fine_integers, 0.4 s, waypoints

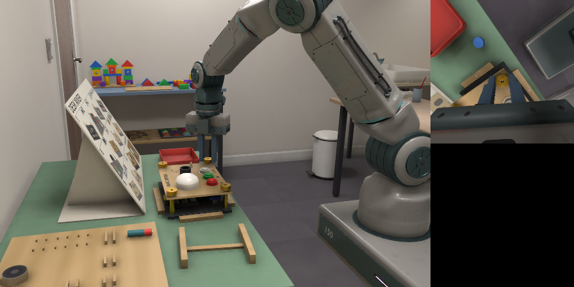R 395 -333 76, 0 0 -100, -84 54 0, 23. Base. Camera 640 666 423, -25 -93 -29, -97 26 0
39501,-33293,7593,15066,-27540,63,2333,0,0,0

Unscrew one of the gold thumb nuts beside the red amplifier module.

39462,-33388,7590,26412,-17010,69,20,2,-4,-3
